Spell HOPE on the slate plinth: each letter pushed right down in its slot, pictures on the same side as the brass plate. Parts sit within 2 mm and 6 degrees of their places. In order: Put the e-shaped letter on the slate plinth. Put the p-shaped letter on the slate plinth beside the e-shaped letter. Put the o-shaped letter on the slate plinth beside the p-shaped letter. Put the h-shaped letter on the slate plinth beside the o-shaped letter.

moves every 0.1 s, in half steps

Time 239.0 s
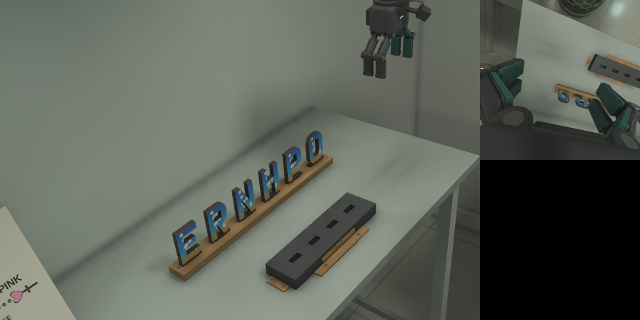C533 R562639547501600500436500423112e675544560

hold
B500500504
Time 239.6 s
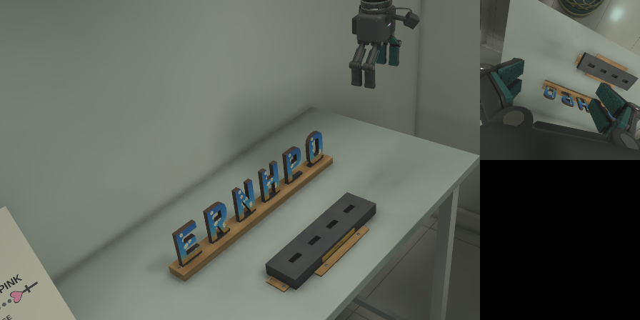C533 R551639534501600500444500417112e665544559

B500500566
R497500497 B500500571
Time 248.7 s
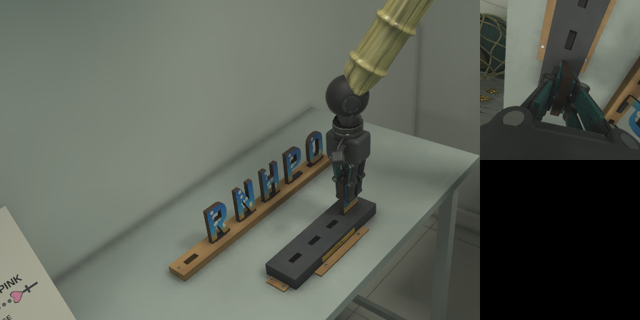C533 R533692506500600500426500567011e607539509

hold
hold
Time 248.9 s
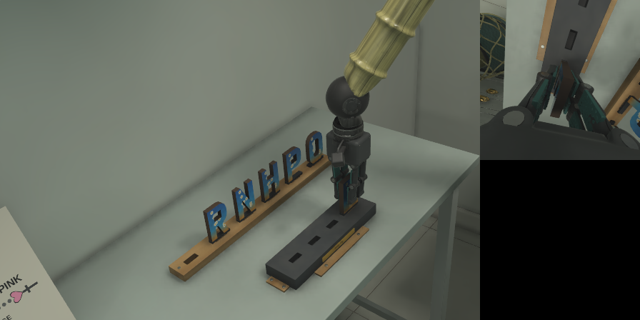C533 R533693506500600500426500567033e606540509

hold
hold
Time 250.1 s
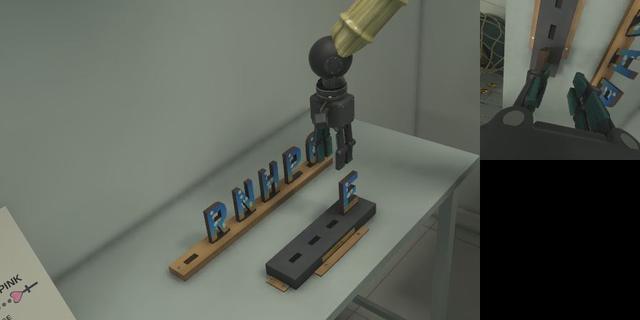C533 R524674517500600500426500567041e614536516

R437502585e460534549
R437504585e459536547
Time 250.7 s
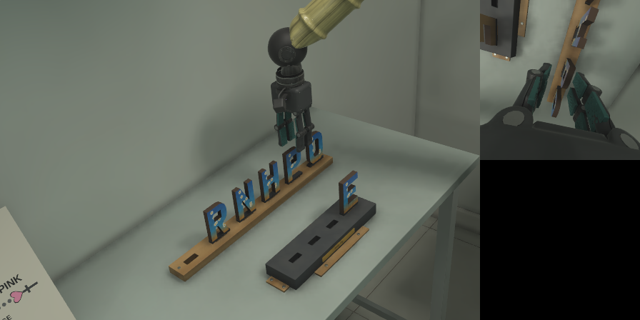C533 R505678542501600499426501567041e601549531

R486568515e461534513
R497570500e466530506
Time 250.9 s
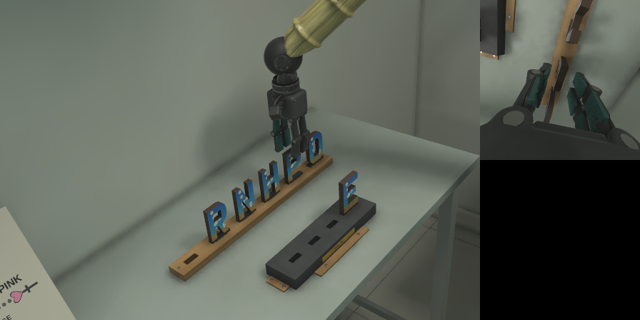C533 R503685545501600499426501567041e596553533

R500558497e473522503
R501536499e482514500
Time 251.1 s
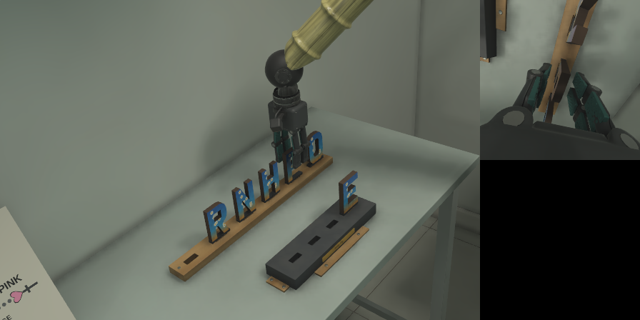C533 R503692545500600500426501567041e593555534

R501516499e492506499
Re500502500
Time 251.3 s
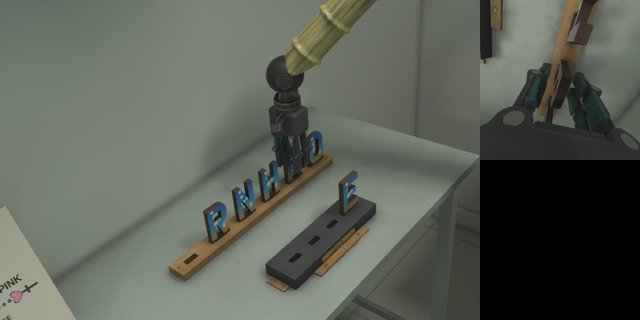C533 R503694545500600500426500567041e592556534

hold
hold
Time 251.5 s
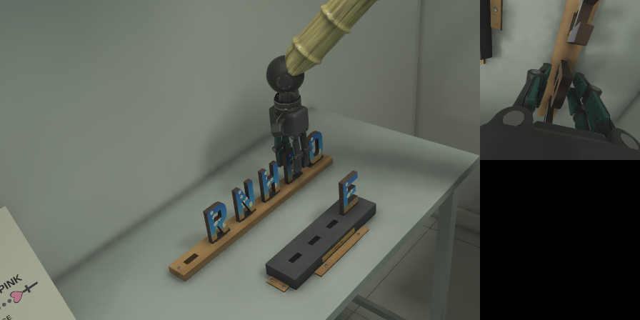C533 R503694544500600500426500567041e592556534

hold
R501500499500500500460
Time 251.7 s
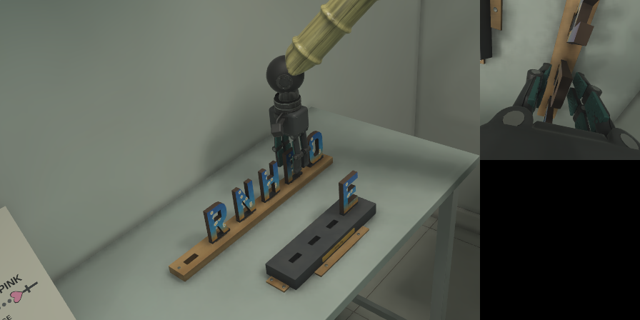C533 R503694544500600500426500567040e592556534

hold
R500498500
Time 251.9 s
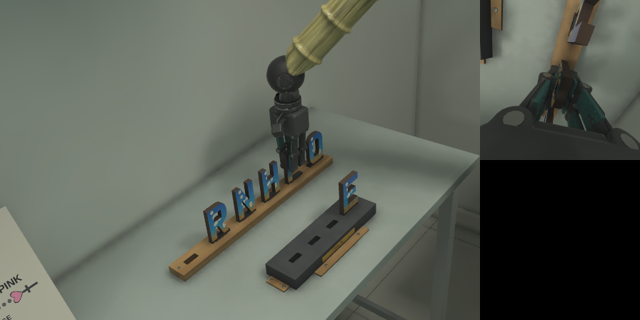C533 R503694544500600500426500567012e593556534

hold
R500496500
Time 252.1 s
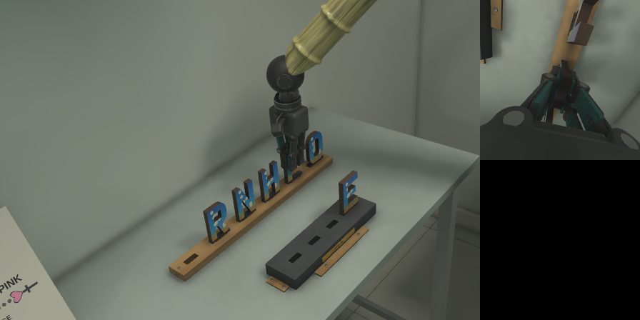C533 R503694545500600500426500567012e593556534

R500482500
R500464497
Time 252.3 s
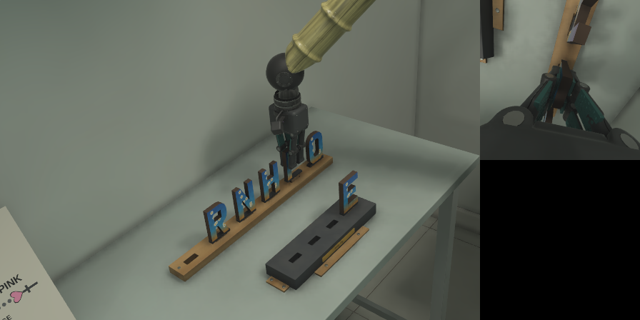C533 R503691545500600500426500567011e593555533

R502442496
R504432489e530470489
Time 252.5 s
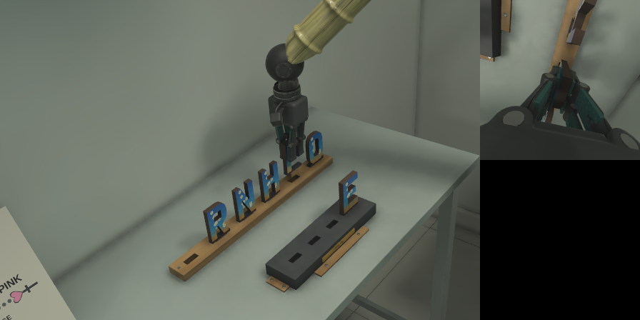C533 R503685544500600500426500567011e596553532

R506436468e531468481
R512454444e523470466
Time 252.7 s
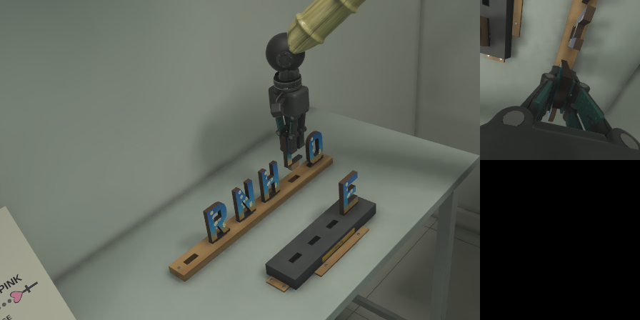C533 R504678540500600500426500567011e599549531

R518474420e517474453
R520488405e510476445
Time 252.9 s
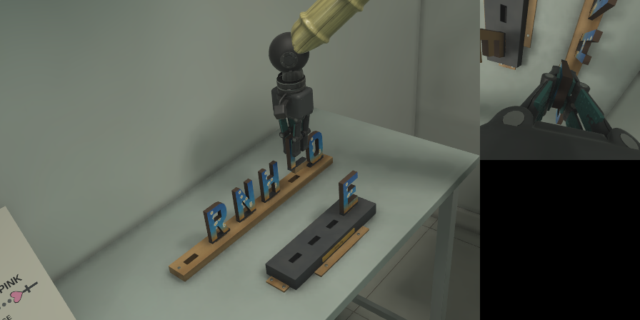C533 R506676531500600500426500567011e602546525

R522498401e506480444
R523500402e508482445
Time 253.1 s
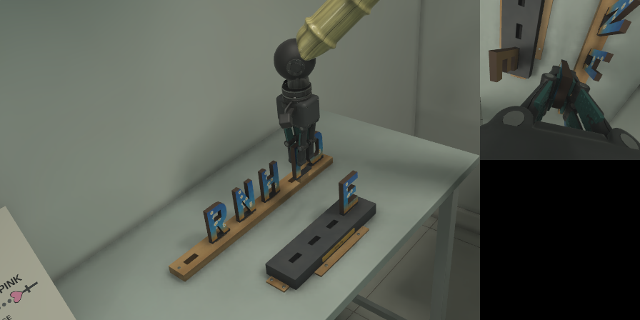C533 R509676520500600501426500567011e603544519

R524502401e509484447
R527502401e509484447
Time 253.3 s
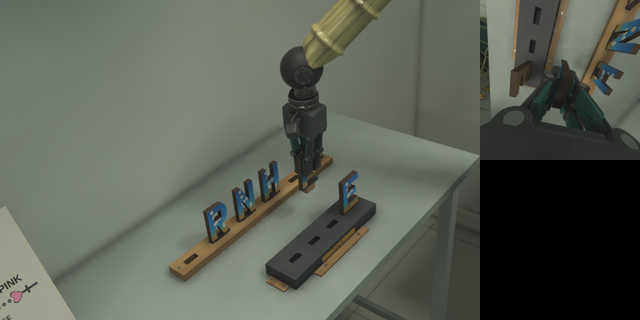C533 R512676510500600500426500567011e604542513

R533504407e512484450
R540506419e516486454
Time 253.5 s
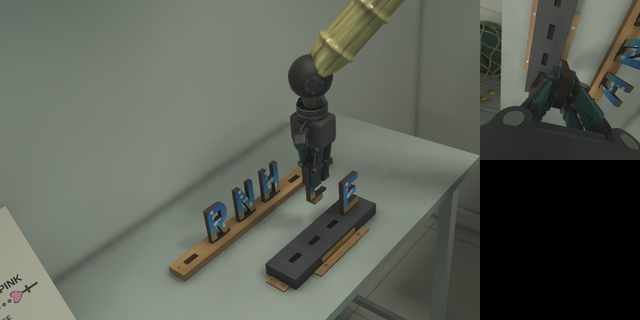C533 R516677500500600501426500567011e605540507

R540508443e516488470
R532508467
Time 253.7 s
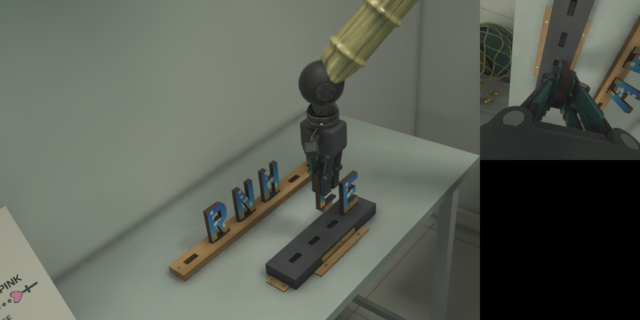C533 R520678495500600501426499567011e607538502

R519506486
hold
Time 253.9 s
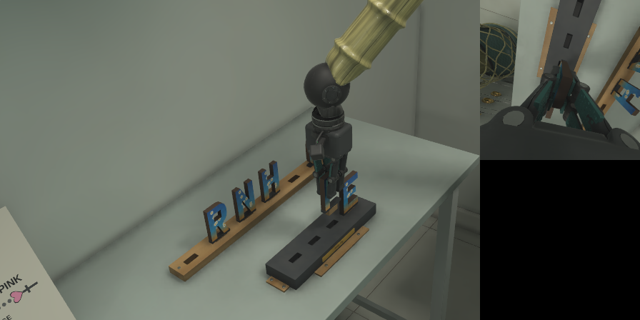C533 R522679494500600500426500567011e608538501

hold
hold
R500516500
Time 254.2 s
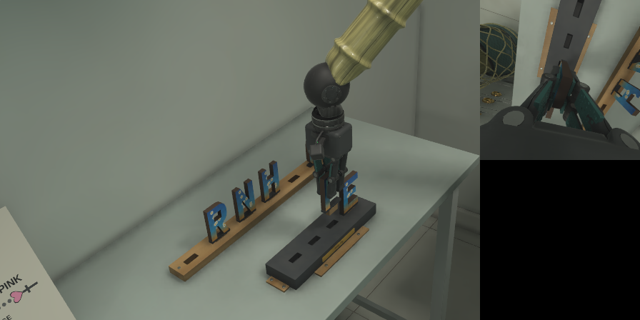C533 R521679494500600500426500567011e608538502

R500534500
R500538500
